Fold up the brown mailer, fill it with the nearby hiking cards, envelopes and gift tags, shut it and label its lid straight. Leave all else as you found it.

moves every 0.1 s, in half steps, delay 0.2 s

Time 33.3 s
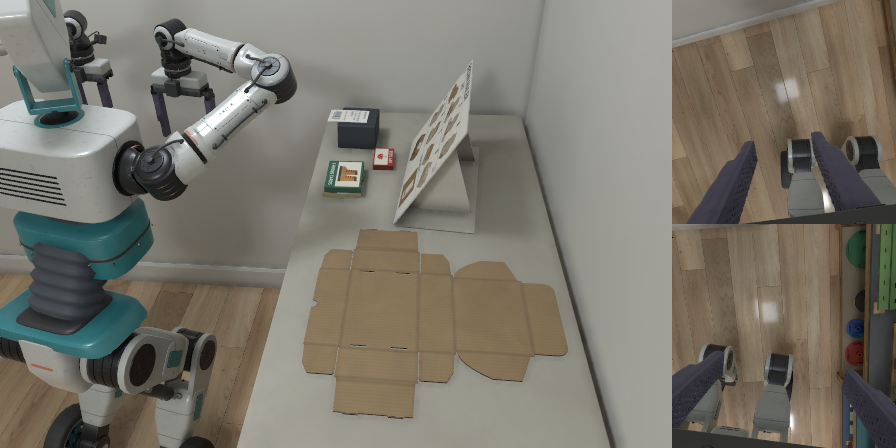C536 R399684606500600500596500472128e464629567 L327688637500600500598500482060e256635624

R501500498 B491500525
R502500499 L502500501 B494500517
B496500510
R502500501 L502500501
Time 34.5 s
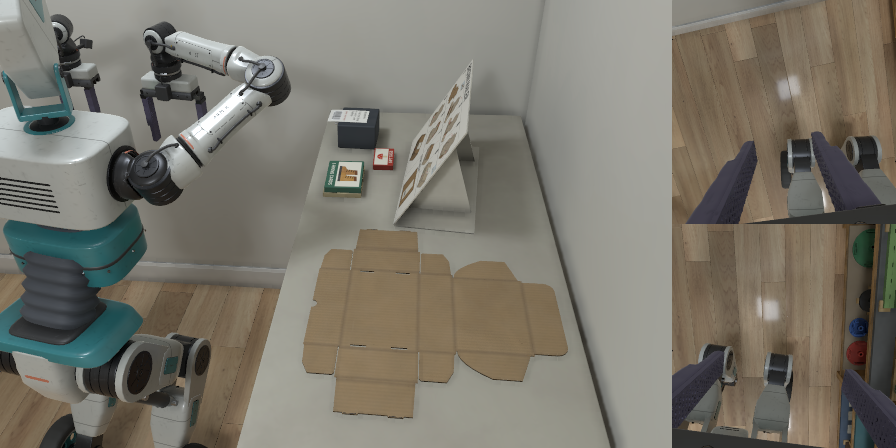C536 R400684598500600500595500469128e463629558 L330688632500600500598500479060e257635620

B492501446
B492501441
R500500500 L500500500 B491500436
L502500500 B491500432
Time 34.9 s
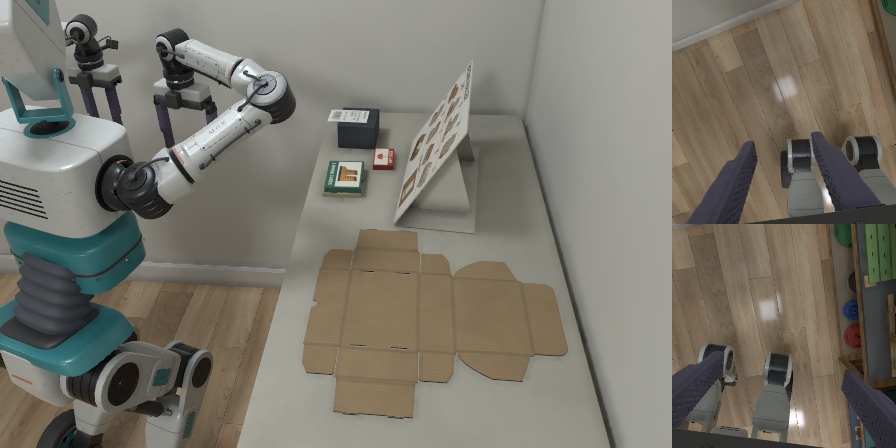C536 R410684585500600500589500454128e466629535 L346688630500600500593500463060e272635630

B490501429
B490501425
B489501422
B489501420
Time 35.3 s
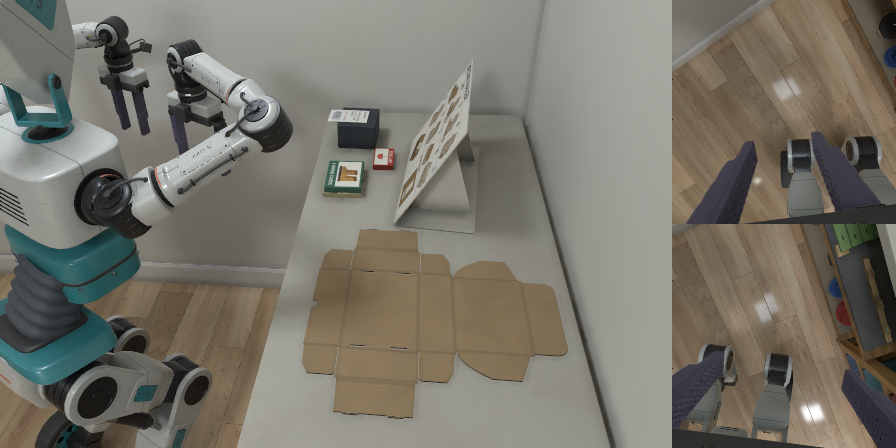C536 R420684565500600500577500436128e463629505 L367688623500600500583500444060e295635639

B489501418
L500500500 B489501417
B488501416
B488500417
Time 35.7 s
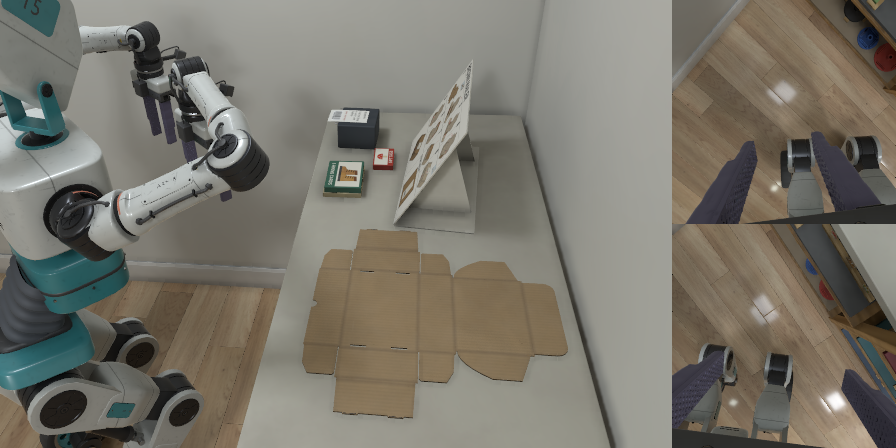C536 R426684541500600500559500419128e453629471 L389688610500600500567500425060e323634643

B489500417
B489501418
B489501420
B489501422
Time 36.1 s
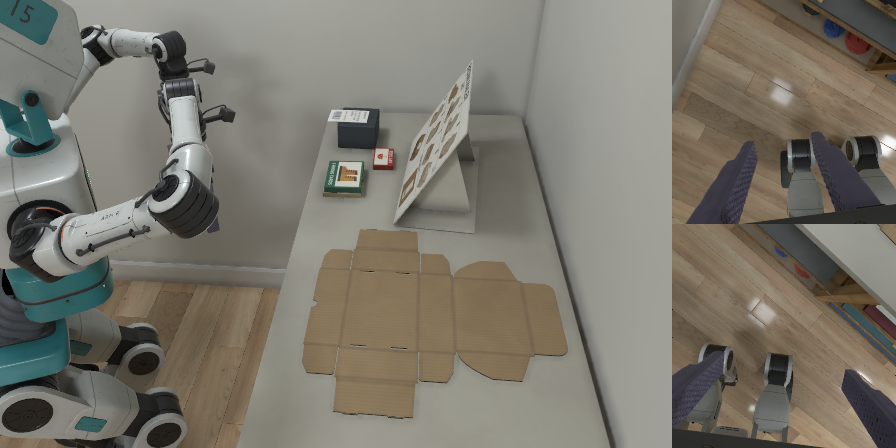C536 R425684512500600500533500406128e434629441 L409688588500600500543500410060e352634639

B490501425
B490501428
R500500500 B491501432
B491500436
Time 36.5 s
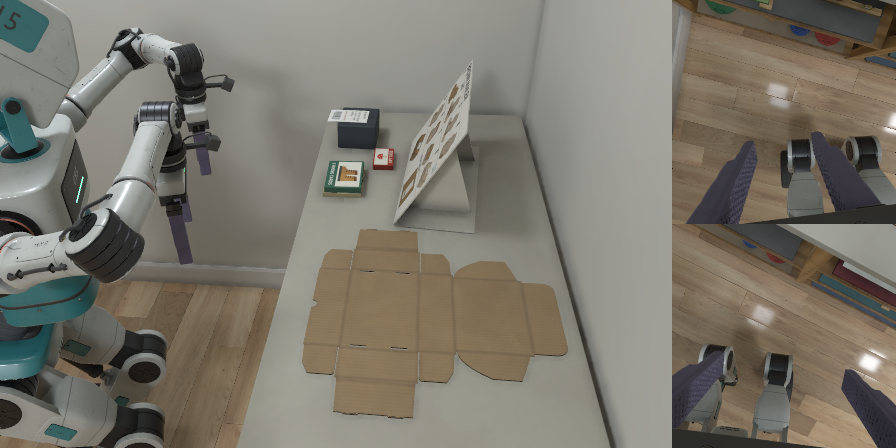C536 R419684492500600500514500401128e410629418 L419688570500600500524500403060e376634630

B492500440
B493500445
L499500502 B493501451
B494501457
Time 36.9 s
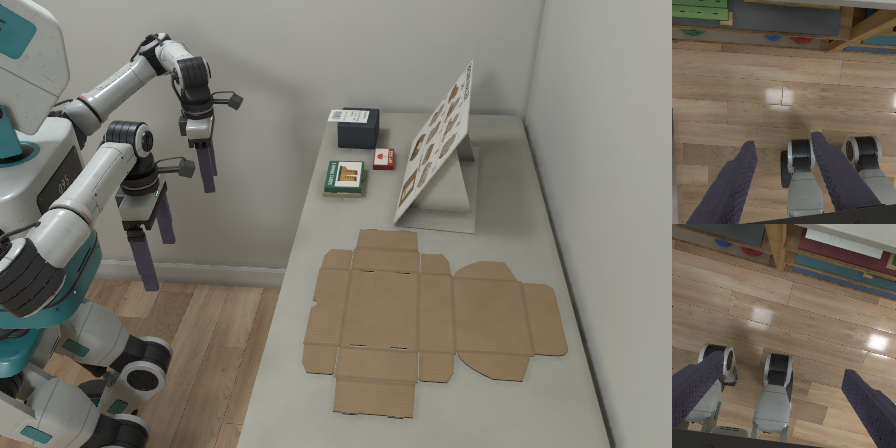C536 R409684474500600500493500400128e388629404 L425688550500600500503500400060e394634619

B495500463
B496500469
R502500501 B497500476
L499500502 B498500482
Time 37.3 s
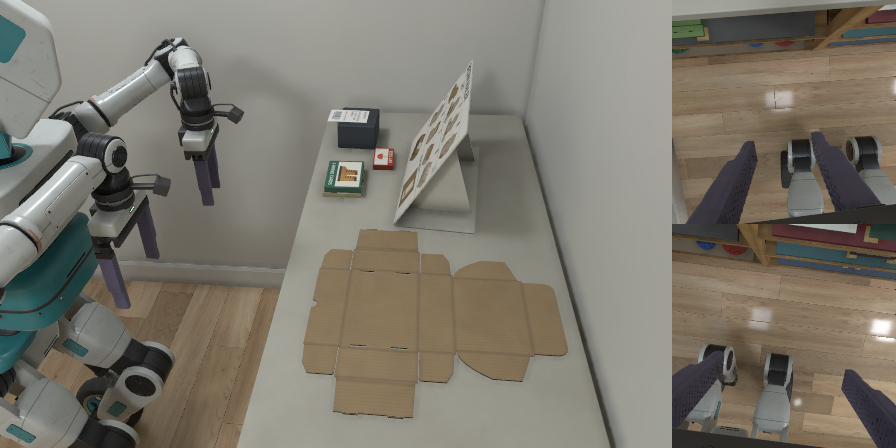C536 R403684465500600500483500402128e373629398 L427688540500600500493500400060e404635611

R501500503 B498500489
B500500496
L499500502 B506500501
B517500503
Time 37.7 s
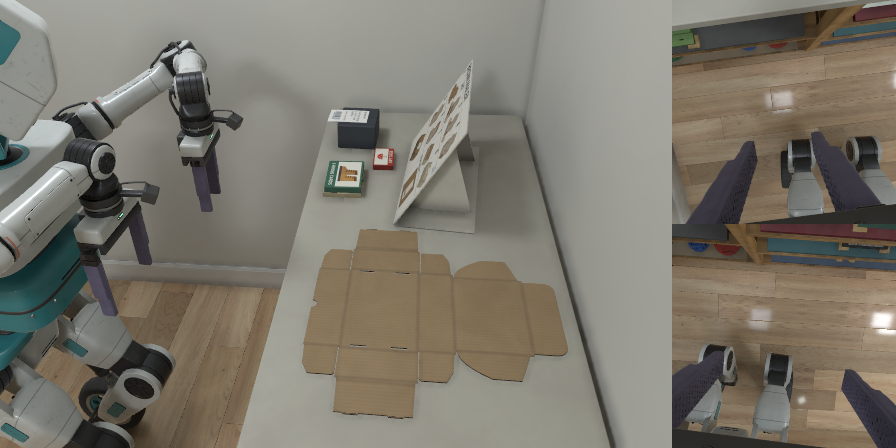C536 R401684463500600500480500402128e368629397 L427688537500600500490500401060e406635608

B529500504
B540500506
B549500508
B556500509
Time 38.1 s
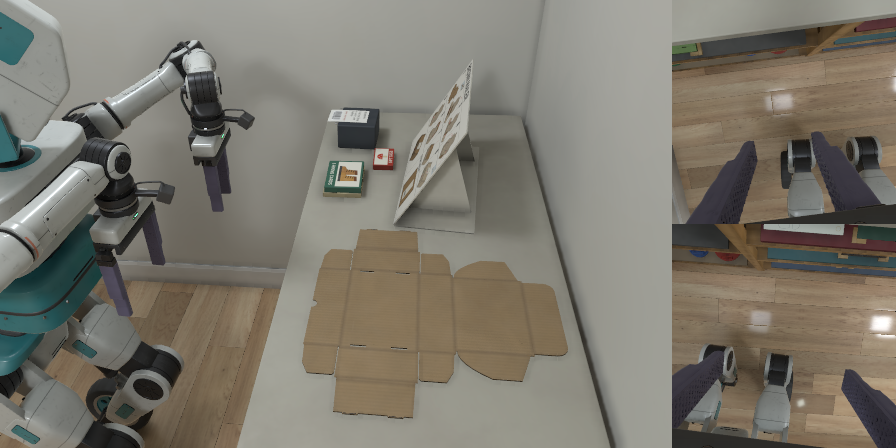C536 R413684462500600500481500402128e381629395 L437688536500600500491500400060e416635607

B561501509
B564501510
B564501510
B562500510
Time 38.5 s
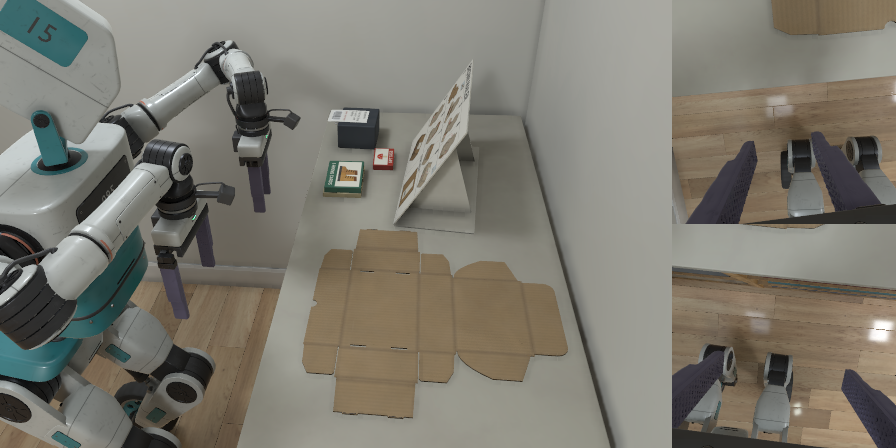C536 R440684460500600500484500401128e410629392 L463688535500600500494500400060e439635605

B557500509
B551500508
B542501506
B532501505
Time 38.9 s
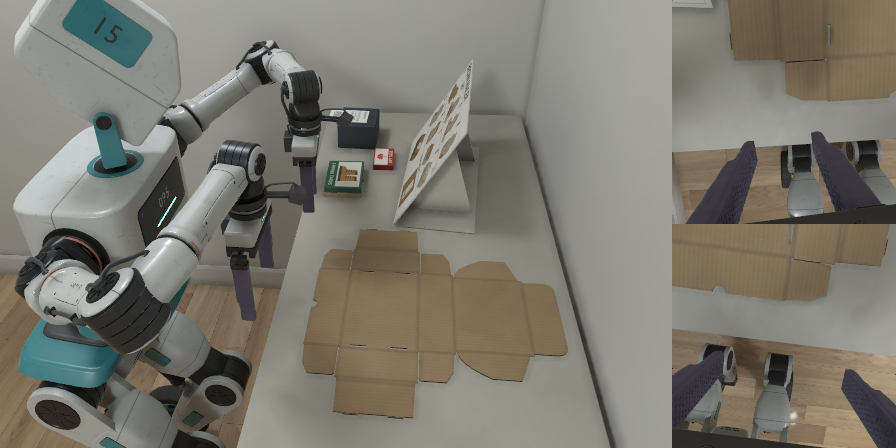C536 R469684458500600500487500401128e438629390 L489688534500600500497500400060e462635603

B521500503
B510500502
hold
hold
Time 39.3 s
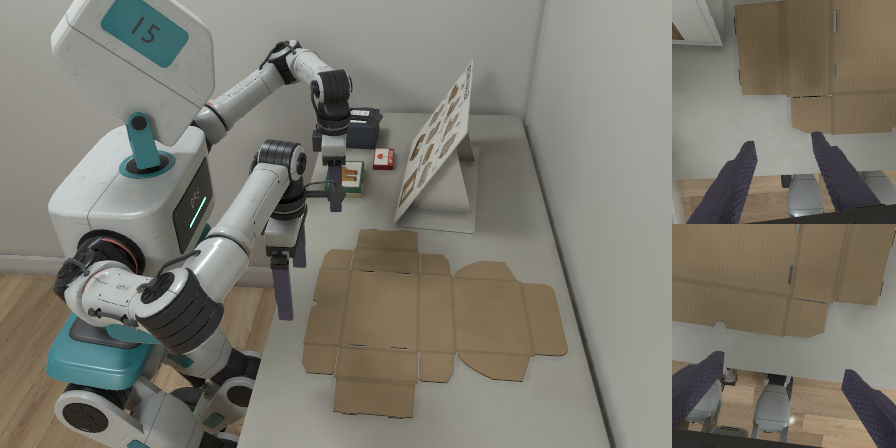C536 R477684458500600500488500401128e450629389 L497688534499600500498500400060e471635603

hold
hold
hold
hold
E494500
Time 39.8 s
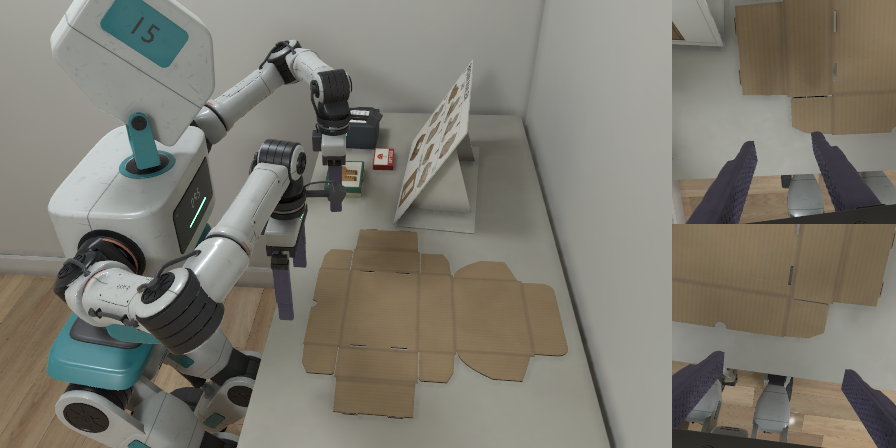C536 R477684458500600500488500401128e450629389 L496688534500600500498500400060e470635603

E474501
E446502
E425503
E425504
E447503
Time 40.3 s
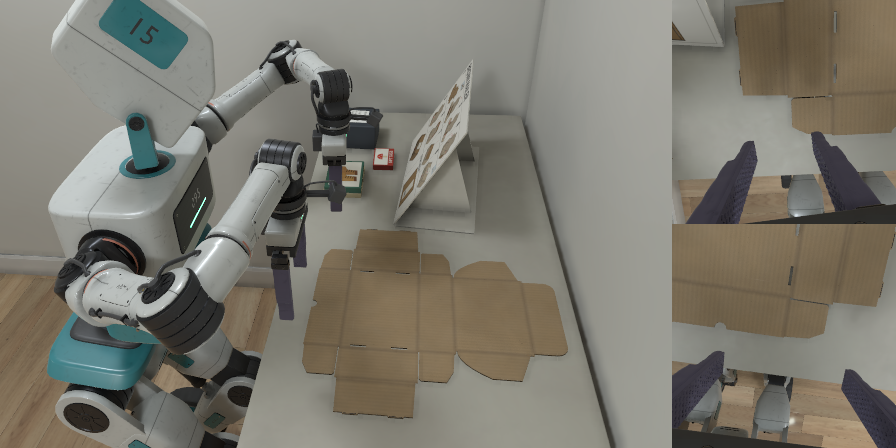C536 R477684458500600500488500401128e450629389 L497688534500600500498500400060e471635603

hold
hold
hold
hold
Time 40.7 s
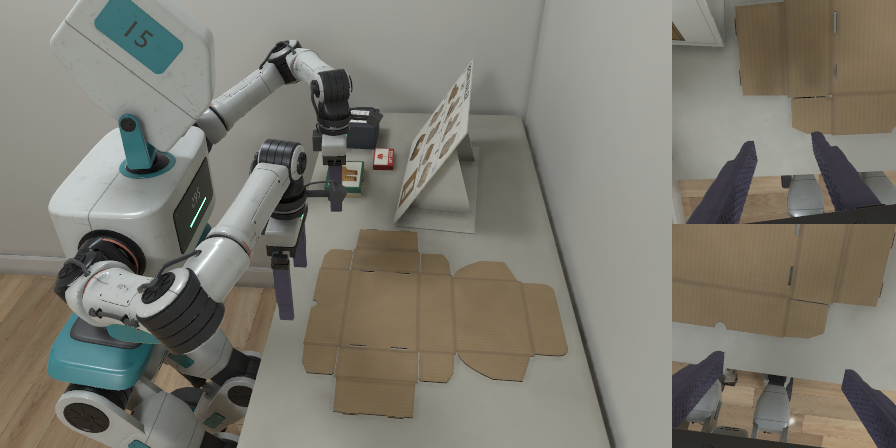C536 R477684458500600500488500401128e450629389 L497688534500600500498500400060e471635603

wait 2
R532508489502500500460 L528506491498502500500
R569516478502500500460 L561512482498504500500
R595524471502500500460 L583518477498504500500
R605524470504500498500e522522511 L593520473496504500500
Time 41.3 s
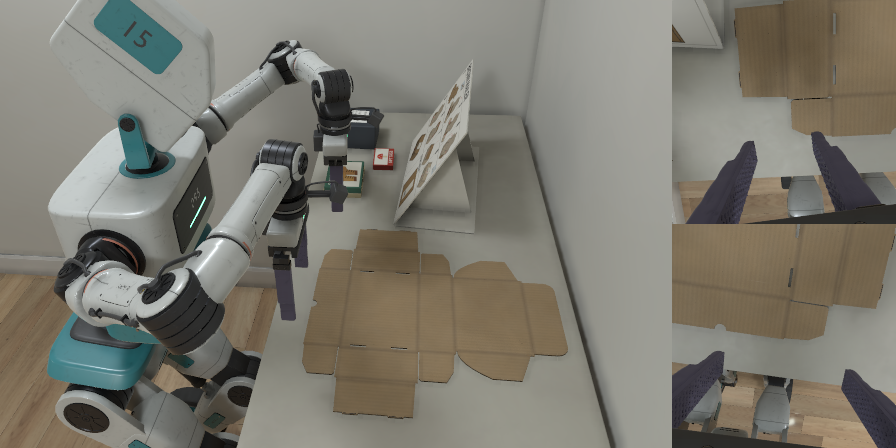C536 R484686456500600501488501401128e451631389 L503689532500600499497499400060e473636600

R611526468504500498460e523520517 L597520473496506500500
R613526466502500498460e527520523 L599522472496506498500
R613526466502500496472e533522531 L599522472496506498500
R613526466502500496500e535522537 L599520472496506498500
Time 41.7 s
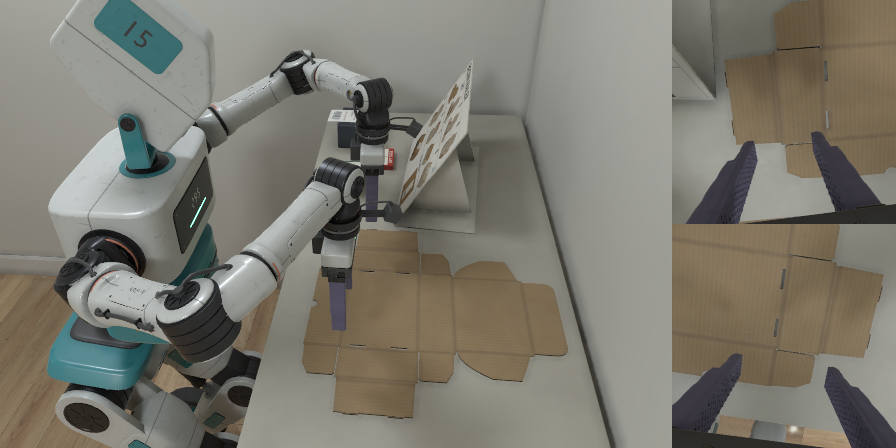C536 R505691450499600503488503401080e457637393 L521693527499600497493497400060e481639589

R613528464502500496500e538522547 L597524473496504498500
R609532466502500496500e542524558 L589530475496504498500
R587544475502500496500e536528551 L567542480498504498500
R561556484 L542552488
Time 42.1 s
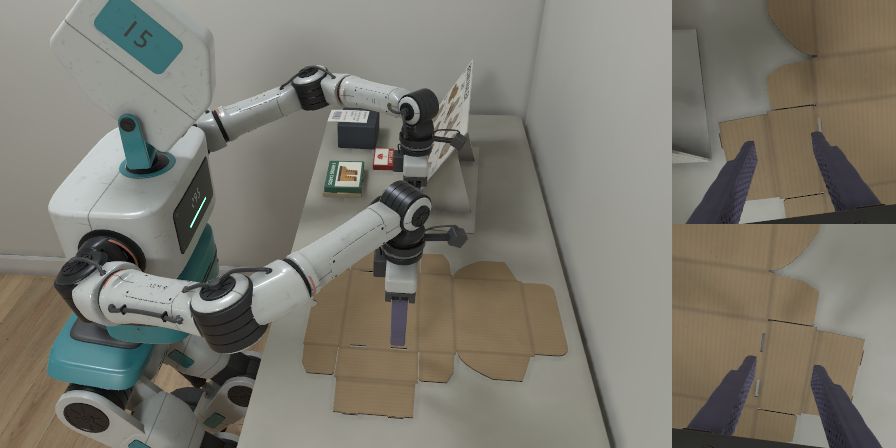C536 R529697442500600506488506401060e466642404 L542698521498600494490494401060e487643572

R532562491 L522558495
R512560498500500498500 L508556498
R502538500 L500534500
L500510500
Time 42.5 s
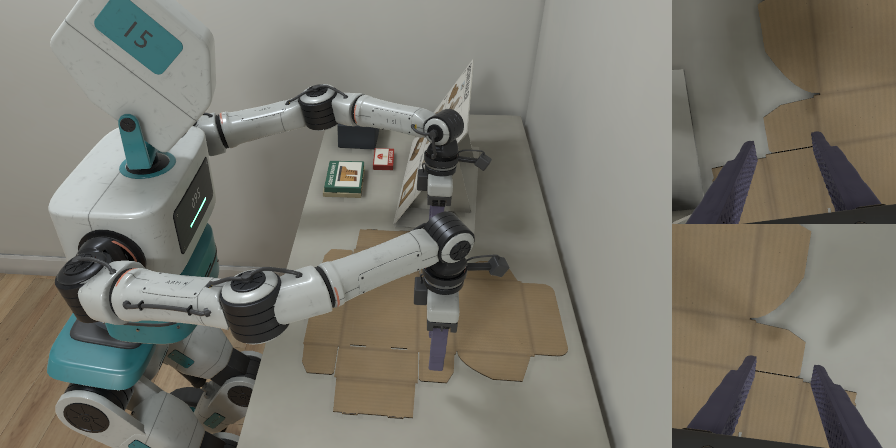C536 R540711439500600507488507401060e469649408 L550711519498600494488493401060e490649567

R500500502
hold
R500504500 L500502500
R500518502 L498516498
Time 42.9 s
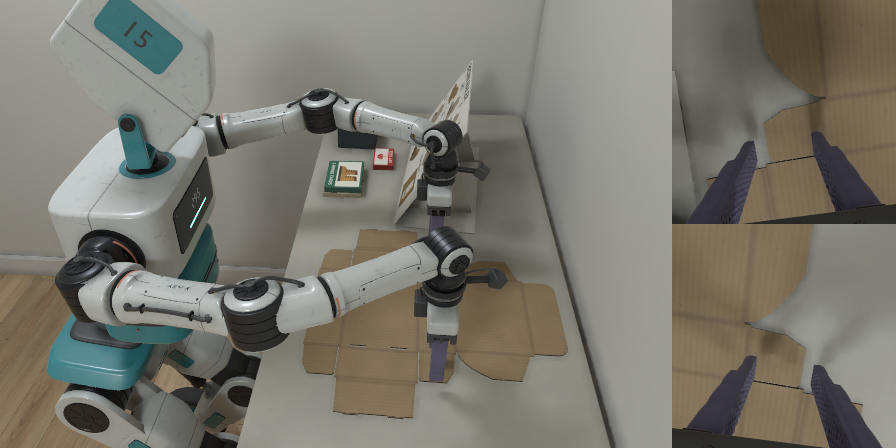C536 R540712439501600507488507401060e469649408 L550712519499600493488493401060e490650567

R500532504 L498532496
R500534506 L500534496
R500524506 L500524496
R500512508 L498512492
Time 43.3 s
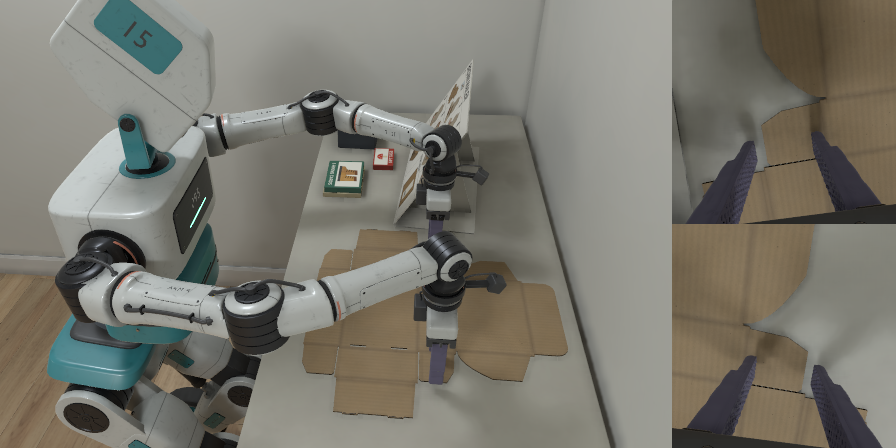C536 R540718440501600507488507401060e469652407 L549718519499600493488493401060e490652568

R502504512 L498504488
R501504516 L497502484
R501502518 L499502484
R501502514 L498502488
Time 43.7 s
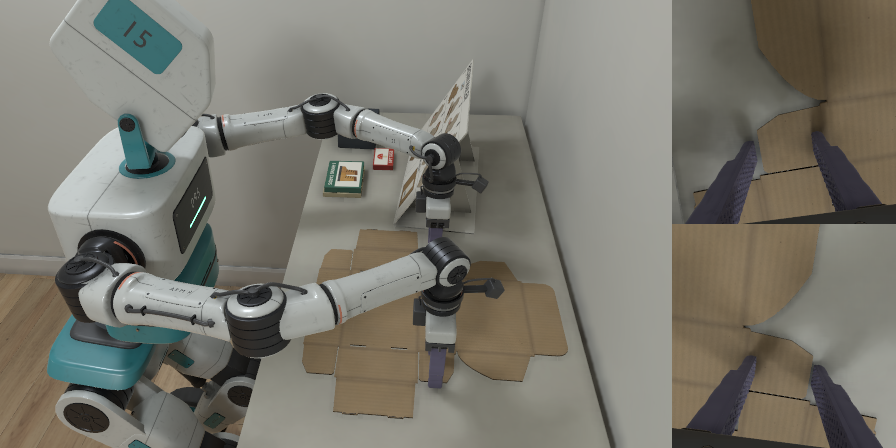C536 R540719441501600506488506401061e470652409 L549719517499600494488494401060e490653566

L498500488496502500500
R501496514 L498496488
R501492514 L498492488
R501488514 L497488486
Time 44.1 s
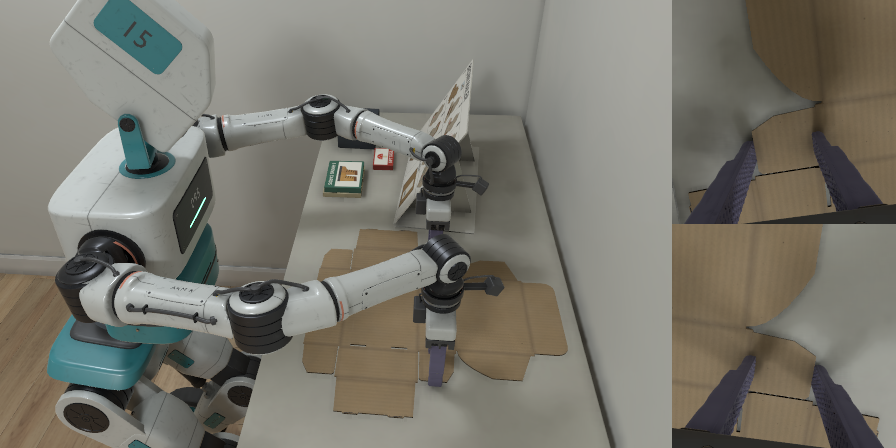C536 R540719442501600505487505401062e470652409 L549719517499600495488495401062e490653566

R499486514 L497486486
R499482514 L497482486
R501478516 L497478484
R501474518 L497474482
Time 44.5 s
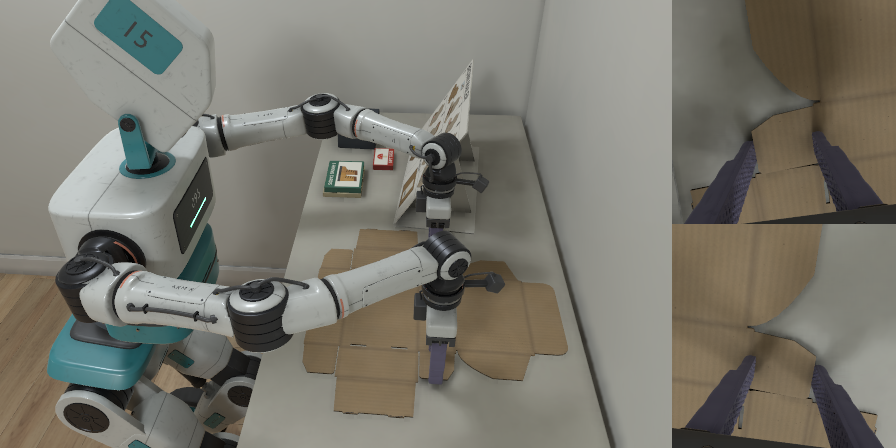C536 R540716442501600505487505401061e470651410 L549716517499600495488495401061e490651566

R501472520 L497472480
R501472522 L497472478
R503474524504498500494 L497474476496500500494
R503474528 L495476474
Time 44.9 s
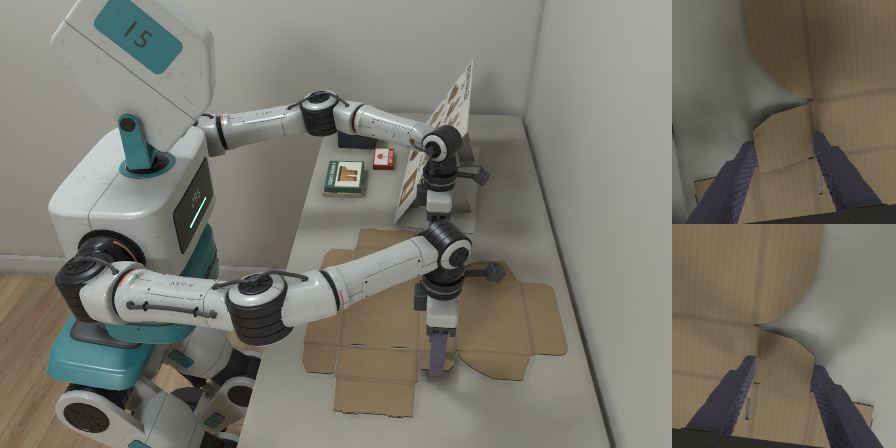C536 R540711444501600505488505401061e471649411 L549710515499600495488495401061e490649563

R503474530504500498485 L495476470496502500485
R503478532 L495478466496502502500
R505486534504500500483 L495488464496502502490
R505492536506500502500 L495492464
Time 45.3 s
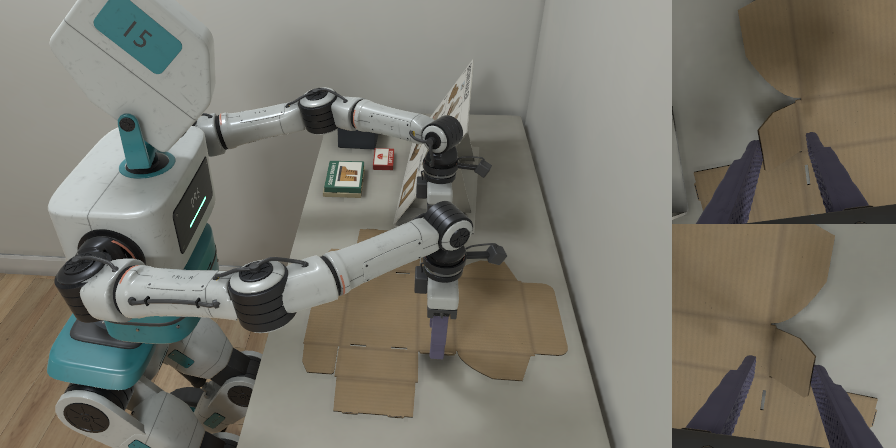C536 R541705447502600505487505401047e471646415 L548705511500600494488494401047e489646559

R505496540508498500493 L495496462494500502492
R505500540510500500500 L496500458490500502500
R505506540510500500500 L496506458488500502500
R505512540510500498500 L495514462490500502500
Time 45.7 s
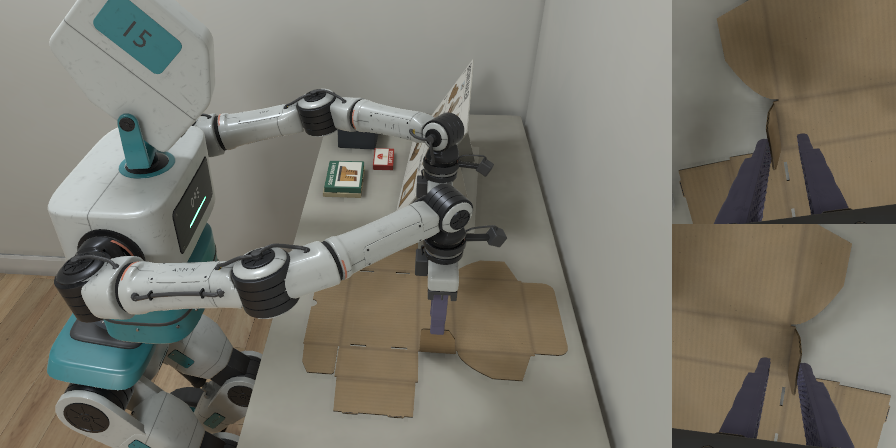C536 R542701455501600508488508401030e473645420 L548701504500600492488492401030e489645554

R505520540512500498500 L495520462490500504500
R505532534512500500500 L495532466488500504500
R503542528512500500500 L497542474486500501500
R503544518512500498500 L499546486488500502500
